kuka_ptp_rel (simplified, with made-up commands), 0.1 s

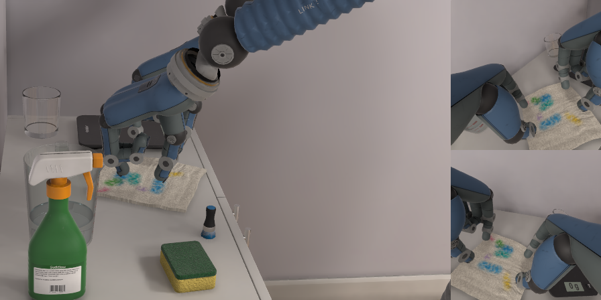R joints 121 21 33 92 -107 -33 110, 829 -184 65, 6 24 -97, 94 -35 -3, 25, tips 27 39 198, 27 111 200, 11 70 119, -18 64 106. L joints 115 -9 18 60 0 -20 -5, 878 -49 67, -8 -16 -98, -94 35 3, 26, tips 27 -39 198, 27 -111 200, 11 -70 120, -18 -65 106. Torso joints 199. Camera 1049 1180 652, -23 -89 -40, -97 21 10

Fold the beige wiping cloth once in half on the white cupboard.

R: PTP_REL {A1 -0.66, A2 -0.19, A3 -0.10, A4 0.02, A5 -1.35, A6 -0.20, A7 1.79}
R: GRIP(25.3)
L: PTP_REL {A1 -1.06, A2 0.11, A3 0.28, A4 -0.69, A5 -0.24, A6 0.17, A7 -0.68}
L: GRIP(25.4)
